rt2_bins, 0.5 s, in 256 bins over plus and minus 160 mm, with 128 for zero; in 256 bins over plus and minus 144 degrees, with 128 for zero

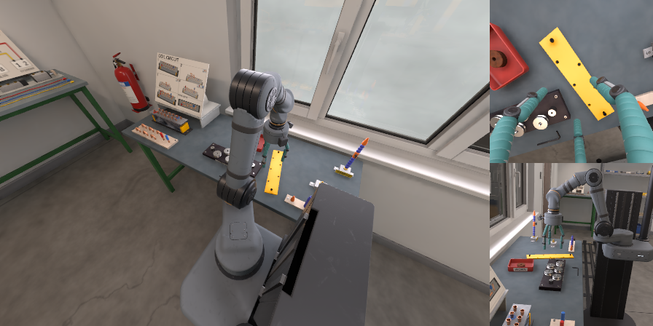R 149 -425 84, 1 -1 -100, -92 -38 0, 100. Base. Head -59 49. Camera -21 102 670, 34 -56 -75, -86 -51 0

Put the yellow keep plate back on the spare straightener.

0 115 124 93 128 128 123 56 128 128 128 128 128
